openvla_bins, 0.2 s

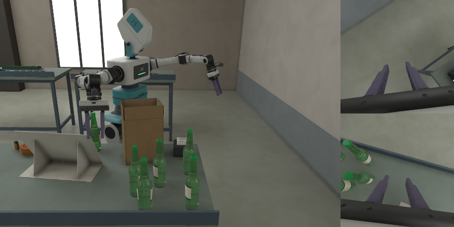R -344 104 1221, 4 100 -5, -99 4 -14, 50. L 364 -152 1962, 34 93 15, -43 29 -85, 50. Base. Camera 1592, 1 -94 -34

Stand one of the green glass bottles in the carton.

127 128 128 128 128 128 101 128 128 128 128 128 128 99 128 128 144
